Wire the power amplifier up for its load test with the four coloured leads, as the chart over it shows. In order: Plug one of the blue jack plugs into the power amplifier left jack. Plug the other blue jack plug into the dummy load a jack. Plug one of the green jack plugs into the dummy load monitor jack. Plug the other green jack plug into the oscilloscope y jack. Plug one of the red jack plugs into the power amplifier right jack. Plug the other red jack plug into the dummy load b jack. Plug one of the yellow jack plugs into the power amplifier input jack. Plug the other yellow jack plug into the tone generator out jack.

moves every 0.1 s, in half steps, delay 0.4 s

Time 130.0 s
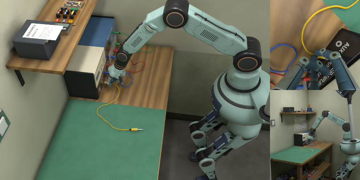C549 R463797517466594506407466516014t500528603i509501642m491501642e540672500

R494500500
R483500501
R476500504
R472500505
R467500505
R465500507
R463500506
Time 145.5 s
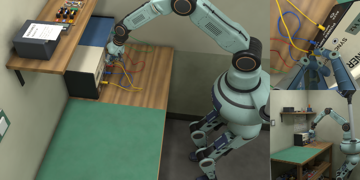C549 R463773536467594506407466516018t500528602i511498643m489497643e548662507

R494500500
R500500500
R506500500
hold
hold
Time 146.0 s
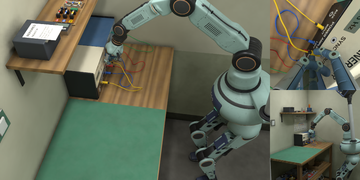C549 R461773536466594506407466515018t500528602i511497642m489497643e548663507

hold
Ri510506499m490506499
hold
Ri510505498m490505498
Rt500500501i511508501m489508501
Ri504506503m496506503
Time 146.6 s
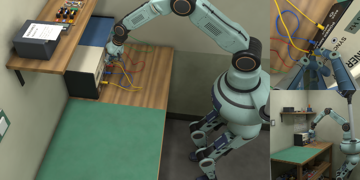C549 R462773536466594506407466515018t500528602i511499643m489499643e548662507

Ri500505504m500505504
Ri497502503m503503503
Ri497501502m503501502
Rm502501501
hold
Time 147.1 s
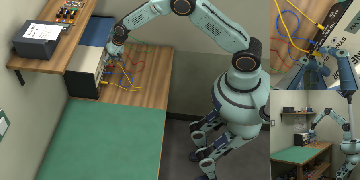C549 R462773536466594506407466515036t500528602i523508643m476508643e548662507

hold
R519506497
R535512493
R526510495
hold
hold
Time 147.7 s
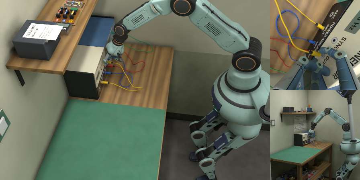C549 R462773536466594506407466515034t500528603i520511646m480512646e548662507

hold
Ri491496500m509495500
Ri482490493m518490493
Ri482490492m518490492
Ri481490489m519489489
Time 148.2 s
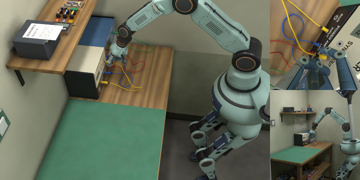C549 R467775535466594506407465515034t500528603i520511646m480512646e550660506

Ri481491487m519490487
Ri480492485m520492485
Ri481494486m519494486
Ri481496487m519496487
Rt500500499i481497488
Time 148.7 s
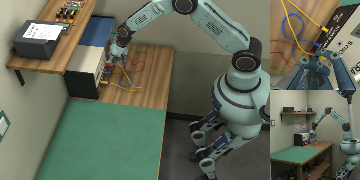C549 R466775535466594506407465515016t500528603i509503643m491503643e550660507

hold
hold
R493500502
R482500503
R476498504
R472498505
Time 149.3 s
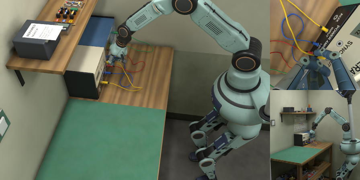C549 R466775535466594506407465515014t500528602i508500641m491500642e550660507

R467498505
R465498505
R463498506499500502500
R467498505
R478498504
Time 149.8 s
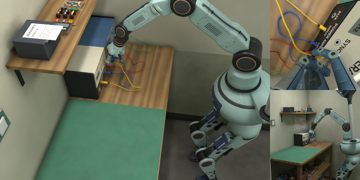C549 R463775536467594506407466516018t500528602i508492638m491493638e548663507

R485496502
R498498499t500500501
R513498497
R518498497m520506491
R518498497i481502490m520502489
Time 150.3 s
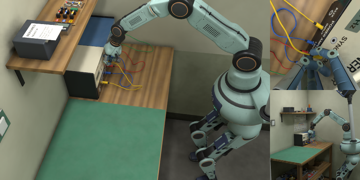C549 R459776536467594505407467516022t500528602i508489637m491489637e545666508

Ri480498488m521498487
hold
hold
hold
Rt500500499i511506500m489506500
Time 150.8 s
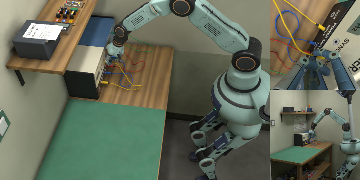C549 R462775536466594505407465516014t500528603i508498641m491498641e548663507

Ri510506499m490506499
Ri510506498m490506498
Rt500500501i512508501m488508501
Rt500500501i515512505m486512505
Ri510510506m490510506
Ri505507505m496507505
hold
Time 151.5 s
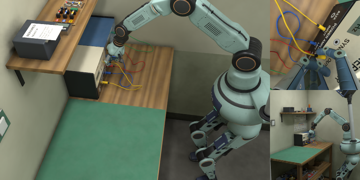C549 R463775536466594505407466516027t500528602i517504639m482504639e548663507

hold
hold
R504490499i499500501
R511478499
R521462498
R533448495
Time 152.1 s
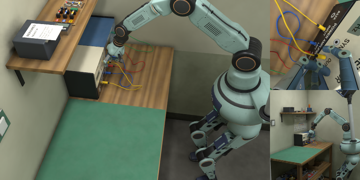C549 R463775536466594505407466516046t500528603i528516646m471516646e548663507

R557438491
R577434486
R585434484
R583440486
R563456489
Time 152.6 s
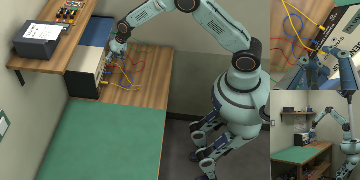C549 R467767535466594505407466516046t500528603i528516647m472516646e553656506

R540472492
R518488497
hold
R500500500
hold
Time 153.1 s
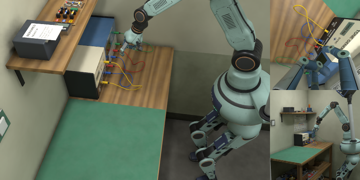C549 R487751532465594506408465516046t500528603i528516647m472516646e572639500

hold
hold
hold
hold
hold
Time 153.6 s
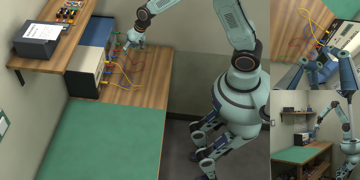C549 R490750531466594505407466516046t500528603i528516647m472516646e574638499

hold
hold
hold
hold
hold
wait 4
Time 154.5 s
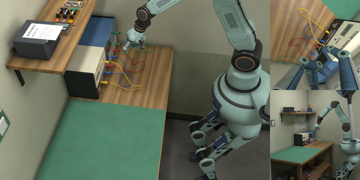C549 R490750531466594505407466516046t500528603i528516647m472516646e574638499

hold
hold
hold
hold
hold
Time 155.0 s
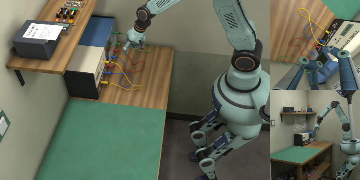C549 R490750531466594505407466516046t500528603i528516647m472516646e574638499

done
